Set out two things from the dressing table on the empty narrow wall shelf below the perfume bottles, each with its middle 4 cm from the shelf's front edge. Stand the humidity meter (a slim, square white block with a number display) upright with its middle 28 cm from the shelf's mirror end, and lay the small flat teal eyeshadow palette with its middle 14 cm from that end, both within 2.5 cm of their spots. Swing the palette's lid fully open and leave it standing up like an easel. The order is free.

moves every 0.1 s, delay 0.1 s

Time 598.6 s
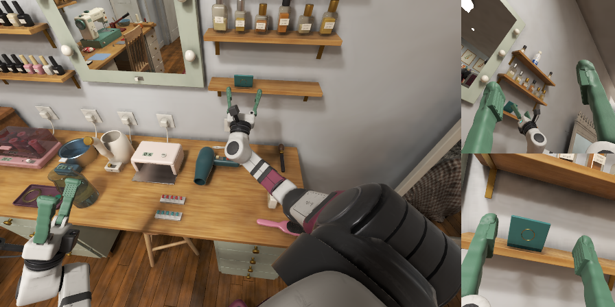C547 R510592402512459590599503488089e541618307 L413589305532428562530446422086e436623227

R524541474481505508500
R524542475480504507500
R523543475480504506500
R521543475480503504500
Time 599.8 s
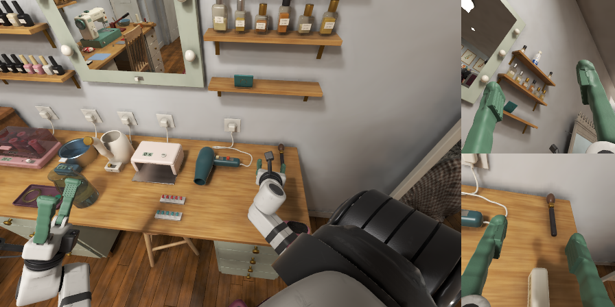C547 R536649362518550585597503478071e554628260 L413590305532428562530446422086e436623227

R510533462481493501500
R507526469485494501500
R504518478490496501500
R502509488494498501500
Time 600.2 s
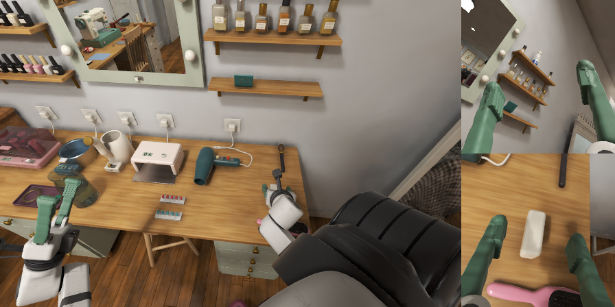C547 R540662347510569571599500487071e558625252 L413589305532428562530446422086e436623227

hold
hold
hold
R501512506
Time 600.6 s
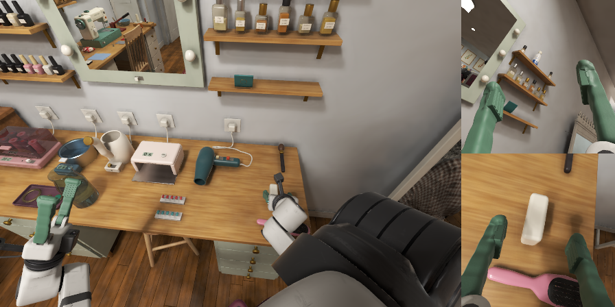C547 R540663345508572569599500488071e559625251 L413590305532428562530446422086e436623227

R501524511
R501527513
R501524513
R501520513
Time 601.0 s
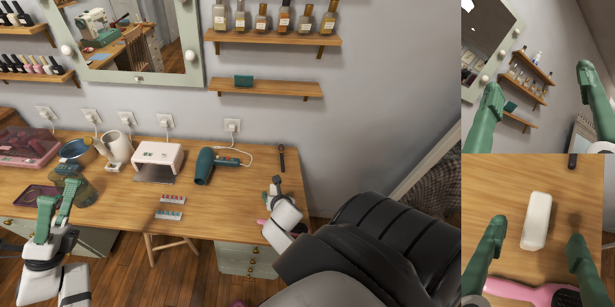C547 R541673350508572569599500488071e558626257 L413590305532428562530445422086e436623227

R501516512
R501513512
R501511511
R501507507
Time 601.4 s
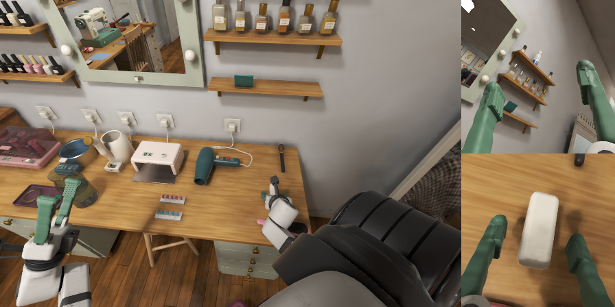C547 R541680355508572569599500488071e558627262 L413590305532428562530446422086e436623227

hold
hold
R500499499500500500460
R500499499500500499460
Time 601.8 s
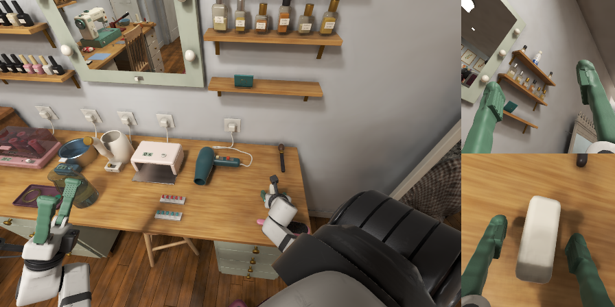C547 R541681357508572569599500488071e558627264 L413590305532428562530446422086e436623227

R500500500500500499460
L500500500
hold
R500500500500500501460
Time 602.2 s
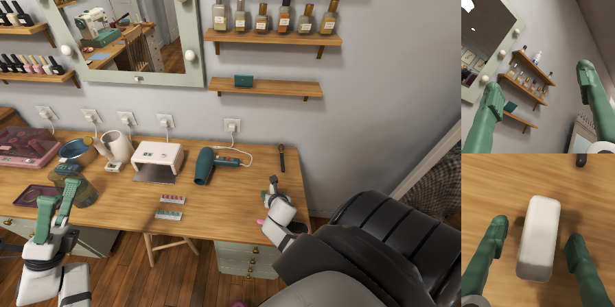C547 R541681356509572569599499488061e557627264 L413590305532428562530446422086e436623227

R500499500500500501463
hold
R500500500
hold
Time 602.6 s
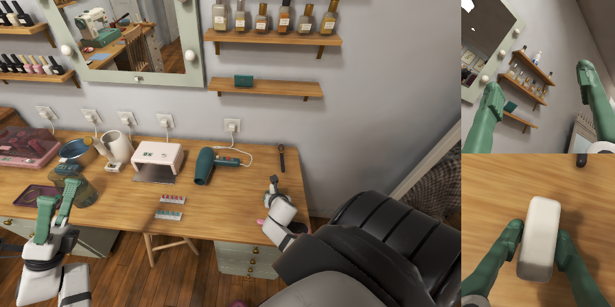C547 R541681357508572569599500488032e558627264 L413590305532428562530446422086e436623227

hold
hold
hold
hold
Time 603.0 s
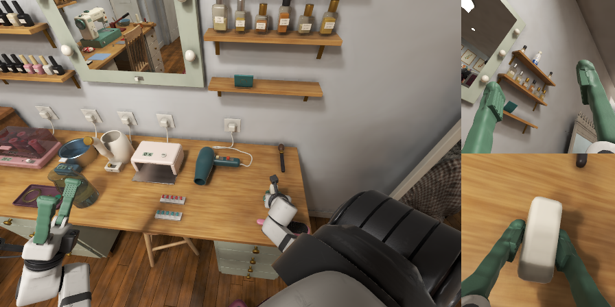C547 R541681357508572569599500488031e558627264 L413590305532428562530446422086e436623227

R499483495
R499465492
R499457493500500499500
R500456498
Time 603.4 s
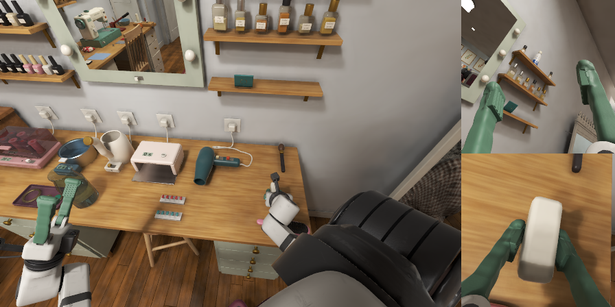C547 R541671354508572569599500488031e560626261 L413590305532428562530446422086e436623227

R501457512500499497500
R501459527500498496500
R500460534500498495500
R500461535500499495500
